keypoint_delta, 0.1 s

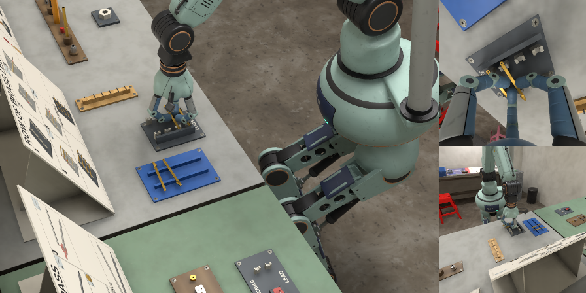R -67 1185 1272, 0 100 0, -85 0 53, 11, tips 0 -14 132, 12 7 133, -12 6 132. Camera 2005, 2 71 71, 100 -4 0

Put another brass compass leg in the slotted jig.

R499498501504500497497500502t500500500i500499500m499504502
